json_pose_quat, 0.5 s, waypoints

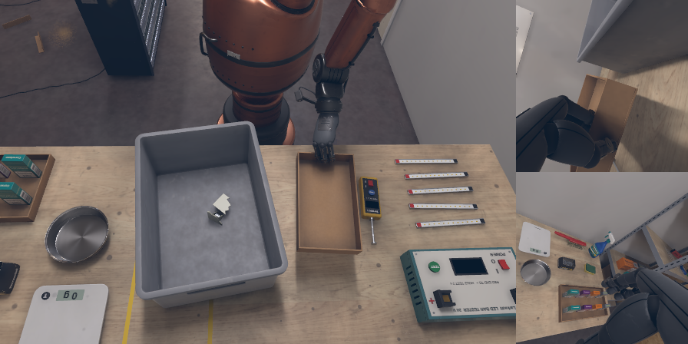R 568 18 1453, 0 0 -100, 100 0 0, 81, tips 13 -10 103, 18 89 104, 3 90 105, -11 90 102. L 298 482 1053, 0 35 -94, -90 -40 -15, 0, tips 11 -35 103, 17 -45 105, 3 -43 106, -11 -41 103. Camera 778 655 1734, -41 -33 -85, -68 73 5
{"right": {"position": [0.568, 0.018, 1.453], "rotation": [0.000, 0.707, 0.707, 0.000], "gripper": 0.081, "thumb": [0.013, -0.010, 0.103], "index": [0.018, 0.089, 0.104], "middle": [0.003, 0.090, 0.105], "ring": [-0.011, 0.090, 0.102]}, "left": {"position": [0.298, 0.482, 1.053], "rotation": [0.152, -0.832, 0.525, 0.093], "gripper": 0.000, "thumb": [0.011, -0.035, 0.103], "index": [0.017, -0.045, 0.105], "middle": [0.003, -0.043, 0.106], "ring": [-0.011, -0.041, 0.103]}}

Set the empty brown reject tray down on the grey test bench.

{"right": {"position": [0.567, 0.018, 1.454]}, "left": {"position": [0.298, 0.481, 0.942], "rotation": [0.151, -0.832, 0.526, 0.095], "thumb": [0.010, -0.064, 0.085], "index": [0.016, -0.022, 0.091], "middle": [0.004, -0.034, 0.102], "ring": [-0.009, -0.031, 0.098]}}
